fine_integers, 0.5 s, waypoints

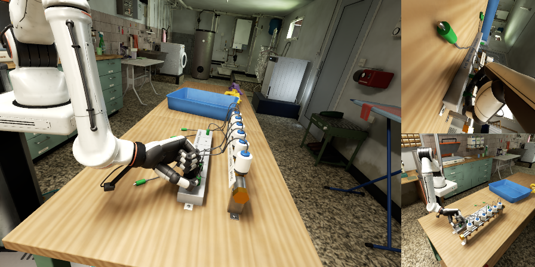R 618 -250 51, 86 -26 -43, 30 95 3, 1, tips 21 50 154, 26 82 157, 9 64 89, -15 61 80, -32 60 73. Base. Camera 538 -714 421, 12 90 -42, 99 -7 12
61821,-25042,5062,3284,19923,-1656,143,2100,5031,15404,2587,8179,15726,939,6429,8891,-1491,6113,7974,-3183,5988,7274,0,0,0

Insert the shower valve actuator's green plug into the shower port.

61898,-25083,5041,3253,19927,-1693,1563,2407,4064,15412,2428,9357,15628,890,6127,10254,-1444,5748,8983,-3059,5635,7998,9,-1,0
